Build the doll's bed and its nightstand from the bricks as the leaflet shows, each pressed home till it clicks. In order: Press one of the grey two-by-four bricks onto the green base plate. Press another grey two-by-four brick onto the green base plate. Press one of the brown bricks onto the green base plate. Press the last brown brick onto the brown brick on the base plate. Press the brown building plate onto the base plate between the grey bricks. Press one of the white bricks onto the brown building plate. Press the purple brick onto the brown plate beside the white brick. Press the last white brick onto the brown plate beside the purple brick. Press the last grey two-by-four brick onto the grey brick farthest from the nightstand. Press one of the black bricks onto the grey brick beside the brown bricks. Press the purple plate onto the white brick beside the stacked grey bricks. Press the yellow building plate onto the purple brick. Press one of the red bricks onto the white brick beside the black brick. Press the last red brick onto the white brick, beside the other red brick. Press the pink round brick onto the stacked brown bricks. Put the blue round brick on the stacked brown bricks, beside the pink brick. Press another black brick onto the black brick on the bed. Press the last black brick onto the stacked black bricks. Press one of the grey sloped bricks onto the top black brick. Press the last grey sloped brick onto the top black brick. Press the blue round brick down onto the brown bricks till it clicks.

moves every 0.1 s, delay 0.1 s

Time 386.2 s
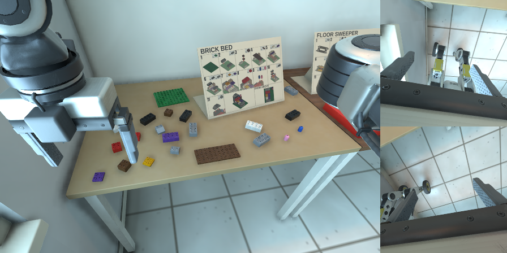C542 R627574321500600500600500505110e557530310 L462560297500600500600500504110e408473261 E497543

hold
B498500495
B494500481
R501500499 B489500464
R502500498 B484501449
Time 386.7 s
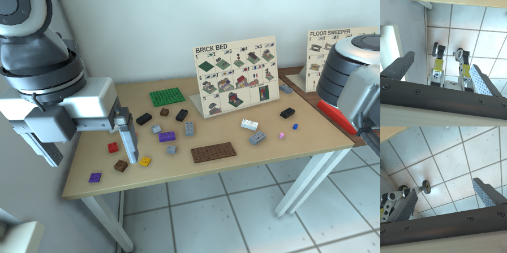C542 R627574321500600500600500505110e556530311 L462560297500600500600500504110e407473260 E497543

B481501440
R500500498 L501500500 B480501436
R500500499 B481501439
B483501447
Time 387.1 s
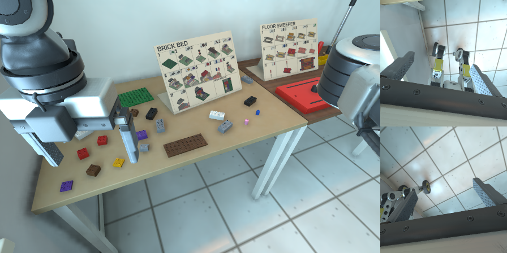C542 R628574320500600500600500505110e555530312 L462560297500600500600500504110e407473260 E497543

L499500500 B487501460
R499499501 B493500477
R499500502
R498500503 L499501501
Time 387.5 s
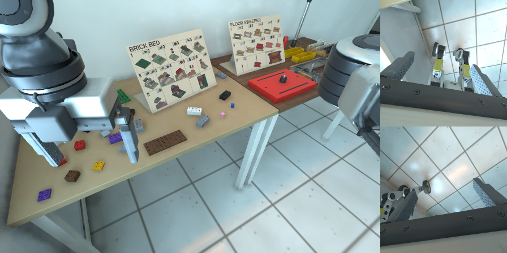C542 R628574321500600500600500505110e557530310 L462560297500600500600500504110e408473261 E497543

L499500500
hold
hold
hold
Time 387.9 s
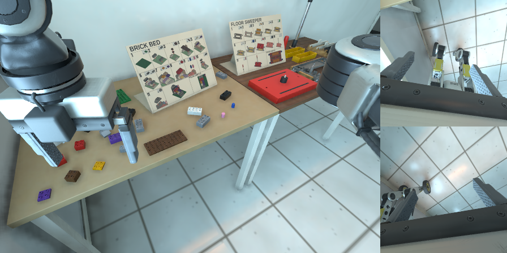C542 R627574321500600500600500505110e557530310 L462560297500600500600500504110e408473261 E497543

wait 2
R500504500e500504500 L500504500e500504500
R500512500e500512500 L500512500e500512500
R500520500e500519500 L500520500e500519501
R500525500e500523500 L500525500e501522502
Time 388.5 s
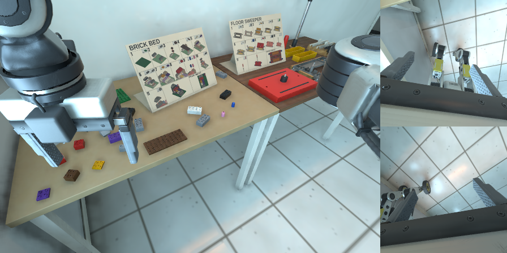C542 R627574321500600500600500505110e557530310 L462561297500600500600500504110e408473261 E497543

R500526500e499524500 L500526500e501522502
R500523500e500522500 L500523500e500521501
R500520500e500520500 L500520500e500520500
R500518500e500519500 L500518500e499520499
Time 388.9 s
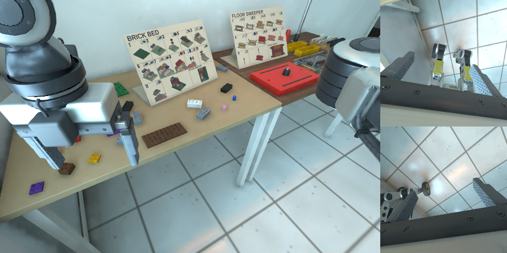C542 R627576321500600500600500505110e557530310 L462562297500600500600500504110e408474262 E497543

R500513500e500516500 L500513500e499519496
hold
hold
hold
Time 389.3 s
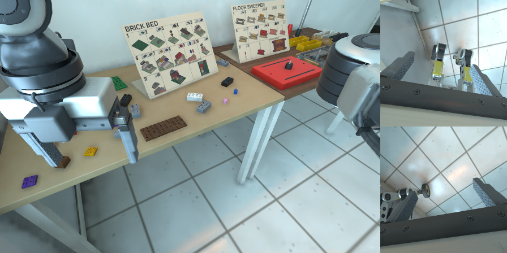C542 R627573321500600500600500505110e557529310 L462560297500600500600500504110e408473261 E497543

hold
hold
B501500499
B506500495
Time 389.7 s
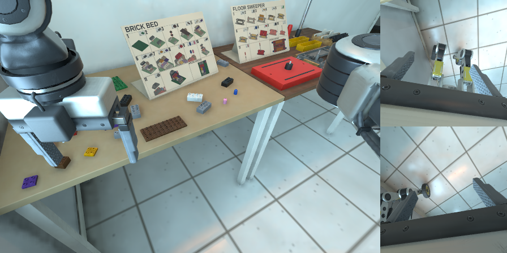C542 R627574321500600500600500505110e557529310 L462560297500600500600500504110e408473261 E497543

B513500488
B522500480
B530499472
B537499464
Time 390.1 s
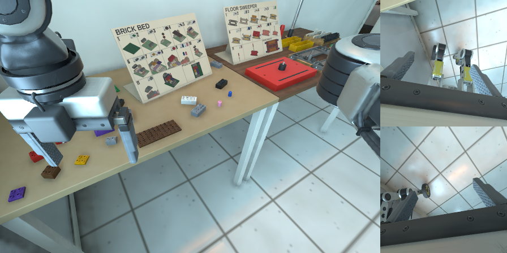C542 R627573321500600500600500505110e556529309 L462560297500600500600500504110e408473258 E497543

R501501500 L501500501 B544498458
B551498452
B556497447
B560497442
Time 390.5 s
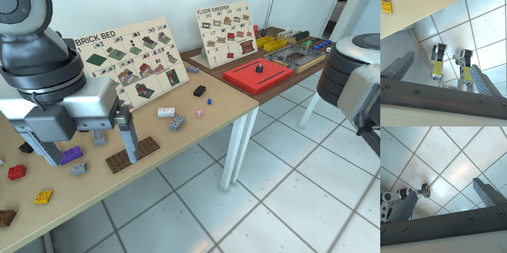C542 R627574321500600500600500505110e555529308 L462560297500600500600500504110e407473256 E497543

B564496439
R501500500 B567496436
R501501500 B569496434
B570496433
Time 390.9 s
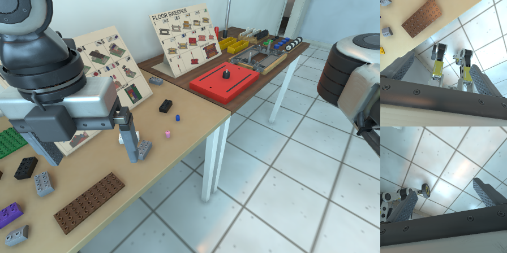C542 R628574321500600500600500505110e555529308 L462560297500600500600500504110e407473255 E497543

B570496434
B569496435
B567496436
B563496439
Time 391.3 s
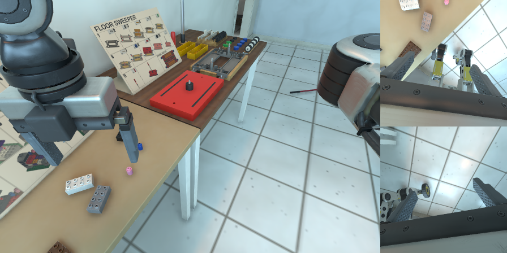C542 R628574321500600500600500505110e557529310 L462560297500600500600500504110e408473261 E497543

B559496443
B555497448
B550498453
B543499459
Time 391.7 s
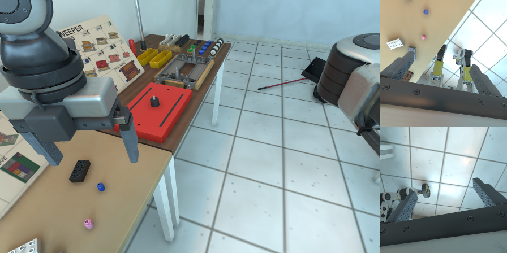C542 R627574321500600500600500505110e557529310 L462560297500600500600500504110e408473261 E497543

R500499500 L500500499 B536499465
B528499473
R499500500 B520499480
B512500488
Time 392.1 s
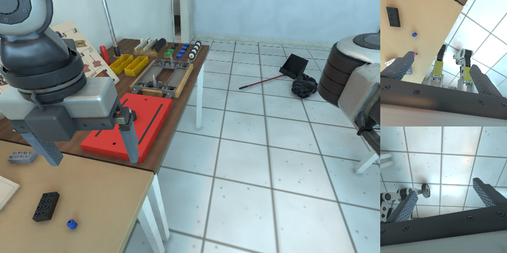C542 R627574321500600500600500505110e556529309 L462560297500600500600500504110e408473259 E497543

R499499500
L499500499
hold
hold
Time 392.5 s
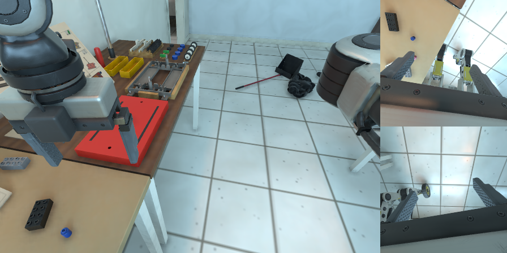C542 R627573321500600500600500505110e557529310 L462560297500600500600500504110e408473261 E497543

hold
E503500
E519499
E547498
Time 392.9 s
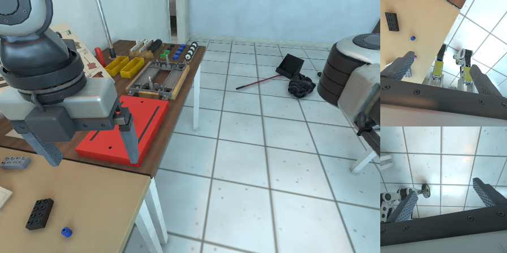C542 R628574320500600500600500504110e557529310 L462560297500600500600500504110e408473262 E498543

E581497
E611496
E630495
E637495
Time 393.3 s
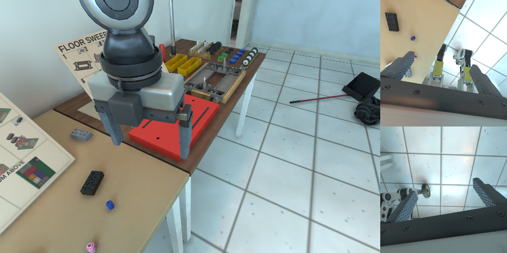C541 R653574258500600500593500462110e585530278 L493561306500600500592500462110e429474296 E522542

E629495
E608496
E576497
hold
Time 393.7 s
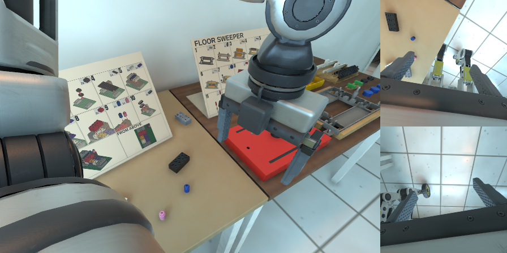C540 R648574180500600500563500422110e597530231 L530561299500600500563500422110e469474321 E551541

hold
hold
hold
hold
hold
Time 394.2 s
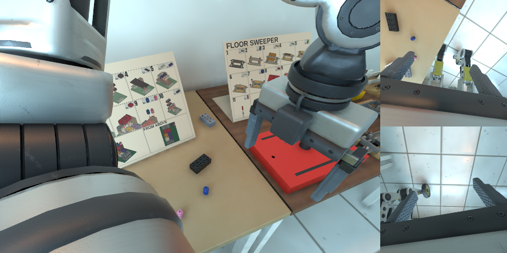C540 R644574171500600500558500419110e597530224 L534561297500600500558500418110e475474323 E554540

hold
L498500512500496500460e493509512
L495501526500491500460e485521525
L492508539500486500461e480531532
L491515547500482500500e478539534
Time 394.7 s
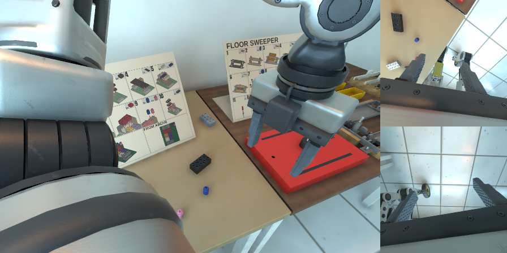C540 R644574171500600500558500419110e597530224 L533561305500600500565500424056e472478328 E554540

L491519551500479500500e476546533
L490521554500477500500e476550529
L490523554501475500500e477549523
L490524553501474500500e480548517
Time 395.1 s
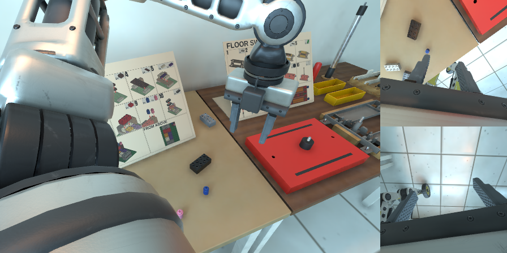C540 R644574171500600500558500419110e597530224 L529570327500600499586499449053e461498342 E554540

L490524553501474500500e483545512
L490524553501473501500e487538508
L490525553500473500500
L491526553500473500500
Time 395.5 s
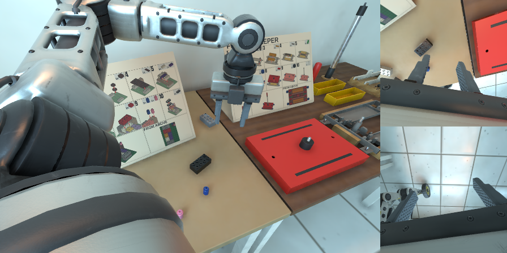C540 R644574171500600500558500419110e597530224 L525581350500600499599500487053e454517348 E554540

L491526552501473500500
L491526551501474500500
L491527551501476500500
L492527550501477500500
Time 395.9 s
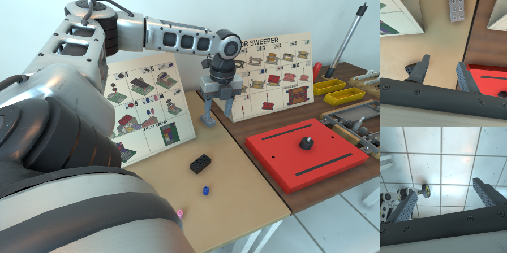C540 R644574171500600500558500419110e597530224 L520592373500600499596501526053e453522349 E554540

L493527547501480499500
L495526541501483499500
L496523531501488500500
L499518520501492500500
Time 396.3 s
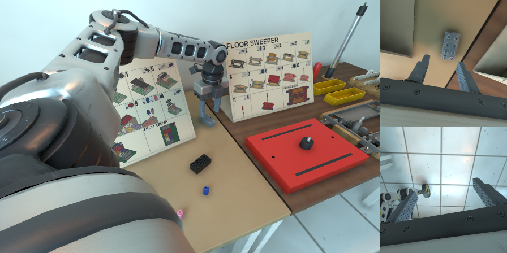C540 R644574171500600500558500419110e597530224 L517604392500600499585501553053e461527351 E554540

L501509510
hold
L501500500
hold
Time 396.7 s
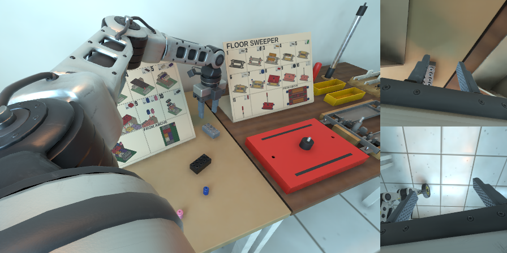C540 R644574171500600500558500419110e597530224 L516608396500600500582500557053e465529351 E554540

hold
hold
L502495490500499500500
L503490479
